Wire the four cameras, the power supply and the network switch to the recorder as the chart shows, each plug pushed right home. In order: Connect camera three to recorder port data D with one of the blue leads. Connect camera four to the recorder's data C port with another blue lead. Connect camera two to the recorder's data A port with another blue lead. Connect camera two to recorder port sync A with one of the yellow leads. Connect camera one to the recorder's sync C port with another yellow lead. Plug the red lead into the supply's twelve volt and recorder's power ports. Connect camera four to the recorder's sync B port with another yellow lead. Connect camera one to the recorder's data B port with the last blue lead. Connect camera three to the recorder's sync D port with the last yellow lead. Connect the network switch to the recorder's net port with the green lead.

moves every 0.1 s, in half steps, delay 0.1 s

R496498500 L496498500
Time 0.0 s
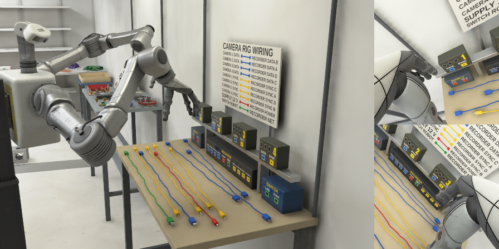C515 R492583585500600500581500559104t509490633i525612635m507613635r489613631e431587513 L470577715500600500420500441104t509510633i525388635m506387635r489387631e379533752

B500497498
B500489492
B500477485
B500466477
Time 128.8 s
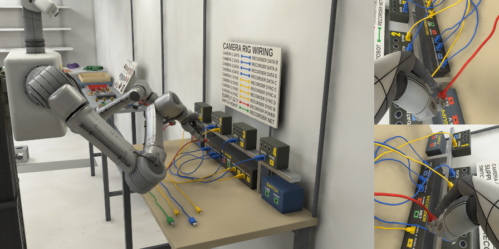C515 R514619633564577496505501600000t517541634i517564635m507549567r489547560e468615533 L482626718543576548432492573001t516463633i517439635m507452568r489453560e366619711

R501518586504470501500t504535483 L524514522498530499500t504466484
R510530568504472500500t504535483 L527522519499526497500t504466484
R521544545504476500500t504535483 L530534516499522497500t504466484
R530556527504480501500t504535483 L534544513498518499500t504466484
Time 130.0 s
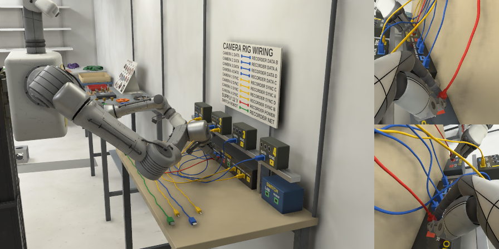C515 R530650655559577523467497594000t517541634i517564635m507549567r489547560e473610541 L503651728558577527462496592001t516463633i517439635m507452568r489453560e382612713

R505510498t504535483 L504504500t504466484
Rt504535483 L499500497500500500500t504466484
Rt504535483 Lt504466484
Rt504535483 L499498497t504466484
Rt504535483 Lt504466484
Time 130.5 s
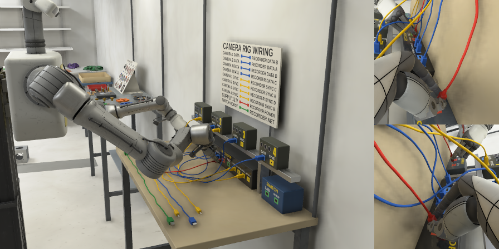C515 R532652655559577524466497594000t517541634i517564635m507549567r489547560e473609542 L504653728559576527463496593001t516463633i517439635m507452568r489453560e384612713

Rt504535483 Lt504466484
R497498497t504535483 Lt504466484
Rt504535483 L500494496t504466484
R497498497t504535483 Lt504466484
Rt504535483 Lt504466484
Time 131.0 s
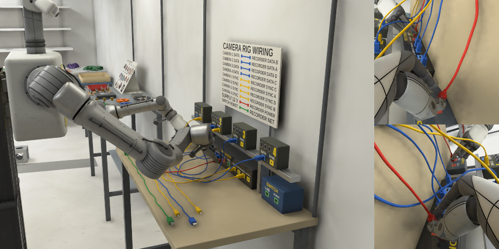C515 R532652655559577524466497594000t517541634i517564635m507549567r489547560e473609542 L504652728559576527463496593001t516463633i517439635m507452568r489453560e384612713

Rt504535483 Lt504466484
Rt504535483 Lt504466484
R499498497501498498500t504535483 L498498499498502499500t504466484
Rt503535483 L500498500494502498500t504466484
R503498499502498501500t503535483 L501496503493502497500t504466484
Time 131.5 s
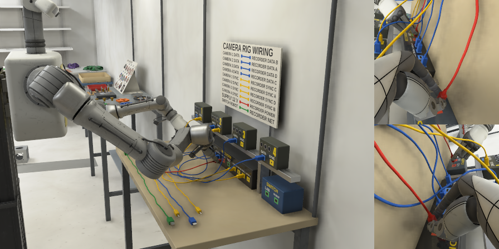C515 R532652655559577525465497594000t517541634i517564635m507549567r489547560e473609542 L504652729560576525464498593001t516463633i517439635m507452568r489453560e385612713

R504498500502496501500t503535483 L505496504491502496500t504466484
R508498501t503534483 L507498505493502497500t504466484
R510500502t503534483 L509498504t504466484
R508498501t503535483 L510496502t504466484
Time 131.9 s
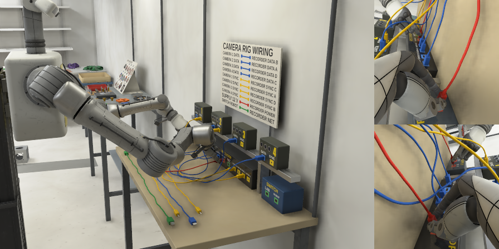C515 R533653656558577526463496593000t517540634i517564635m507549567r489547560e474607542 L506653729561576520465504594001t516463633i517439635m507452568r489453560e387611713

R508496501t503535483 L508496501t504466484
R508498501t503534483 Lt504466484
Rt503534483i507464480 Lt504466484
Rt503534483 Lt504466484
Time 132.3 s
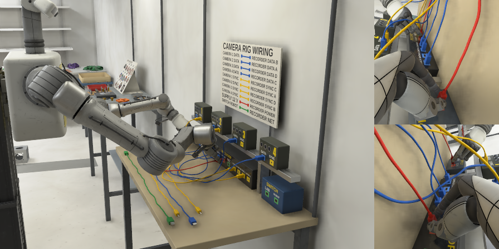C515 R534652656558577526463496593000t517541634i517564635m507549567r489547560e475606543 L506652730561577520465504594001t516463633i517439635m507452568r489453560e389610712

Rt503534483 Lt504466484
Rt503534483 Lt503466484
R504500500t503534483 L506498502t503466484
R508500501t503534483 L507500503t503466484
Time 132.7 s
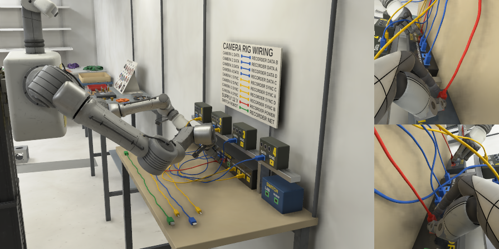C515 R534652656558577526463496593000t517540634i518564635m507549567r489547560e475606544 L507652730561577520465504594001t516463633i517439635m507452568r489453560e389610712

R512502502t503534483 L512500502t503466484
R516502504t503534483 L516502504t503466484
R518504505t503534483 L517502506t503466484
R519504505t503534483 L517504506t503466484
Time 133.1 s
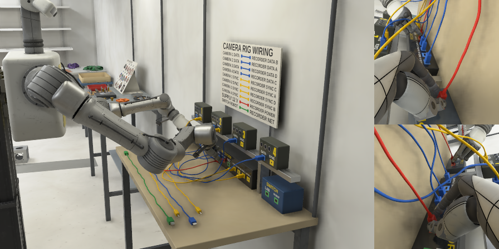C515 R535652656558577526463496593000t517541634i518564635m507549567r489547560e475605545 L507652730561577520465504594001t516462633i517439635m507452568r489453560e391609712

Rt504536482i506465482 L517504506t503467484
R514504503t504536482 Lt504467484i507534480
Rt504536482 Lt504467485i507534481
Rt504535482 Lt504467485
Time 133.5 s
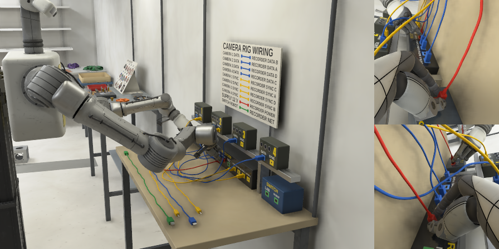C515 R535653657558577527463496593000t517541634i518564635m507549567r489547560e476605545 L508652731561577520465504594001t517462633i518439635m507452568r489453560e392608712

Rt504535482 Lt504467485
R510502502t504535482 Lt504467485
R508502501t504535482 L506502500t504467485
R504500500t504535482 L503500499t504467485
R499500497t504535482 L498500499t504467484
R497500497t505535482i507465481 L494498498t504467484
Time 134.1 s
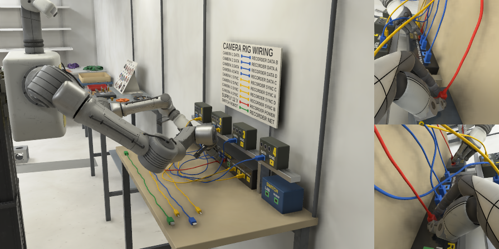C515 R535653657558577526463496593000t517541634i517564635m507549567r489547560e476605545 L508652730561577520465504594001t516462633i518439635m507452568r489453560e392609712

R495498496t505535482 L493498495t504467484
R493498495t504535482 Lt504467484
Rt504535482 Lt504467484
Rt504535482 Lt504467484
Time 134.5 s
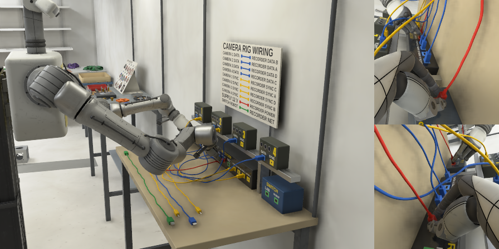C515 R535653657559577526463496593000t517541634i517564635m507549567r489547560e475606544 L508653730561576520465503594001t516463633i518439635m507452568r489453560e390610712

Rt504535482 Lt504467484
Rt504535482 Lt504467484
R497498497t504535482 L497498497t504467484
R503500499t504535482 L503498499t504467484
R504500500t502519493i504481493 L504498500t502482494i503518493
R504500500t500501500i500500501 Lt500501500i500501500
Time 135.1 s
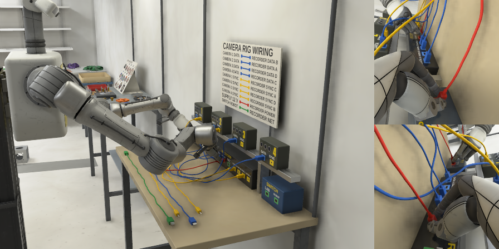C515 R535653657558577526463496593000t517541634i517564635m507549567r489547560e475606544 L508652730561576520465503594001t516463633i518439635m507452568r489453560e390609712

Rt500499500i499500500 Li500499500
Ri499500500
Rt500499500i500500499 Lt500500499
L501498498t500501500i500500499
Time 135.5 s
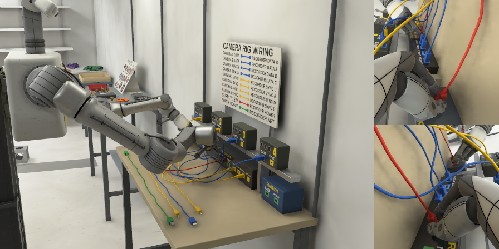C515 R536653657558577526463496593003t517538634i517566636m507549567r489547560e475605545 L509653731561576520465503593004t516465633i517437636m507452568r489453560e391609712

Rt499495499i499504499m500500501 Lt499505500i499496499m500500501
Rt499493499i499505499m500500502r500498505 Li499494500m500500502r500502505
Rt499494500m500499508 Lt500503501i499494500m500501508
Ri500501501m500499505r500499506 Lt500500501i500497501m500501505r500501506
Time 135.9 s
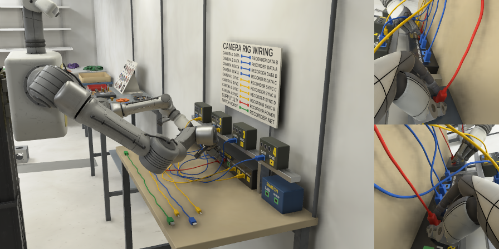C515 R536653657558577526463496593010t516533633i516570635m507548569r489545563e475605545 L509653731561576520465503593011t515469633i517432635m507452569r489455563e391609712

R493492495500502500500t500500501i500498501m500499508r500499506 L493492495500498500500m500503505r500501506
R485484494500504500500m500500506r500499505 L486484492500496500500t500499500i500501500m499501504r500501505
R472470489498508499500m500500506r500499504 L473470487502490501500r500501504
R456452485498514499500 L458452482502484501500
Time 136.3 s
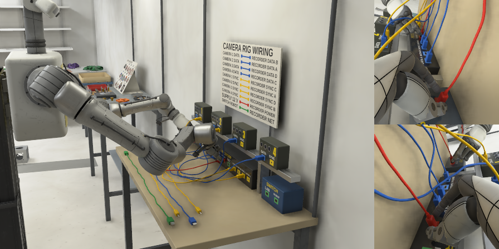C515 R534651656559577525465496594010t515532634i517570636m507547578r489544570e475606544 L507651730561577522463503593010t515468634i517430636m507455577r489456570e389610713

R441436479496522499500 L442438473504480501500m500499502
R432426476496526499500 L433426468504476501500
R434428466497528497500 L432428470502472501500m500499502e439522498
R445440453499532497500 L435442473502470501500e449526487
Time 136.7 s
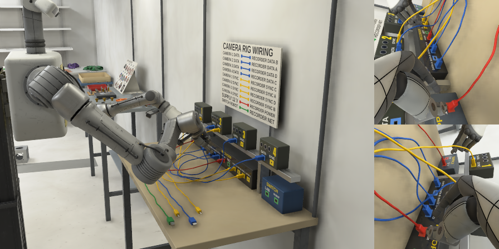C515 R522638652562577514480498598010t516532634i517569636m507547580r489544571e470613540 L495638725555577533448501586010t516468634i517431635m507454579r489456571e374614715

R461460434501536498500 L445462476502468501500e461530479
R475478415501538498500 L453480482501466503500m500500501e473534470
R486494402501538498500 L459492484500462500500
R494502395503540499500 L462500487500462500500
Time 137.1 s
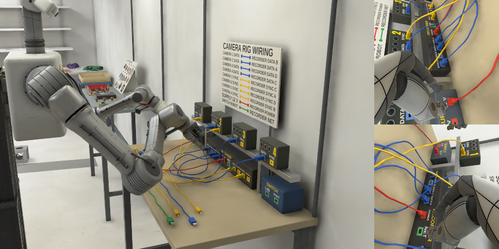C515 R515631634565576497508497600010t516532634i517569636m507547580r489544571e461622532 L482631722544577546427500569010t515468634i517431635m507453580r489456571e363622709

R498506390503542499500 L462506487502460501500
R498508390501542498500 L463506490502460501500
R498508390501540498500 L463506490502460501500
R498508390503540497500 L463508490502460501500
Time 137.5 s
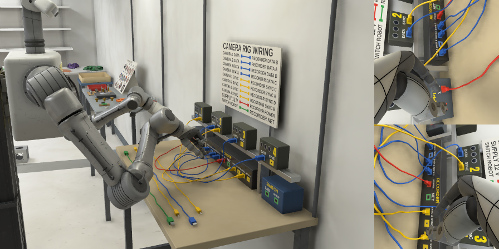C515 R514632614563576482533495594010t516532634i517569636m507547580r489544571e453627524 L475632720532577556413501549010t515468634i517431635m507453580r489456571e361628701

R500508389503542497500 L464508488502460501500
R500508389501542498500 L464506488501460503500
R498508388501540498500 L465506491501460503500
R498508388501540498500 L465508491502460501500
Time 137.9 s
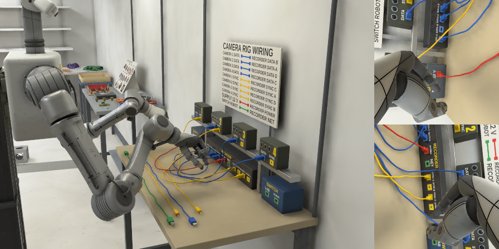C515 R514633587555576466561491579010t516532634i517569636m507547580r489544571e441633512 L466634719513577563402500519010t515468634i517431635m507453580r489456571e362637687

R498512394501542498500 L464512493502460501500
R496518404500542500500 L464518494501462503500
R493530418499540504500 L462530498501462503500
R489542434495538507500 L463542503501462503500
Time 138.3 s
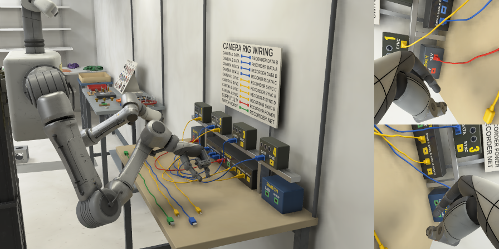C515 R513636568545577454579490561010t516532634i517569636m507547580r489544571e434635508 L459636718497577564400500495010t516468634i517431635m507453580r489456571e362640680

R485550451493536508500 L464550505501464503500
R483552466493532508500 L467554507502468501500
R486544480495526509500 L474546505502476501500
R490532487495518507500 L481532504502484501500
